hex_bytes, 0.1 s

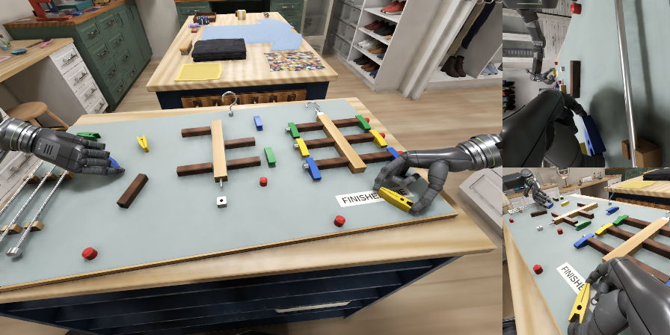R 301 360 262, -51 71 -48, -69 0 73, 41, tips 15 8 125, 15 85 126, 6 43 75, -10 40 66, -21 39 60. L -367 361 372, 40 72 57, -82 0 58, 41, tips 15 -8 125, 15 -85 126, 7 -44 74, -10 -40 66, -22 -39 59. Base. Camera 392, -2 72 70, 100 2 0

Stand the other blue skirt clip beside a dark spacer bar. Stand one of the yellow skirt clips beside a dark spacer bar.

803801804800800800BB58008008008008008008007FF7EF800800800800800800800800800800800800B9C8007AE80080C85280D800800800800800800800800800800800800
